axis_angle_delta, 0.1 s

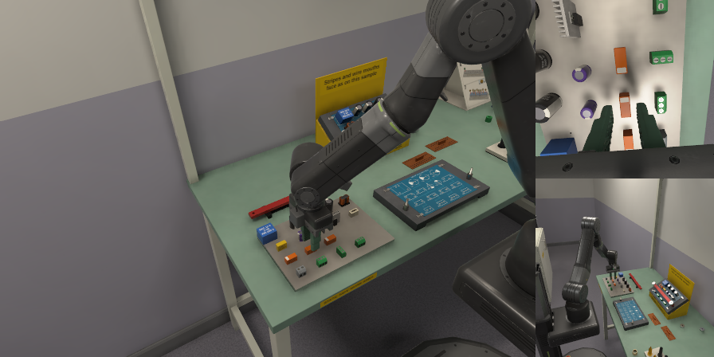R 397 357 39, 0 -1 -100, -100 1 0, 27. Base. Camera -99 684 693, 72 -33 -61, -48 -88 -8

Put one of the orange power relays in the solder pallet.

position: 0.0 0.0 -1.0
base: 0.0 0.0 0.0
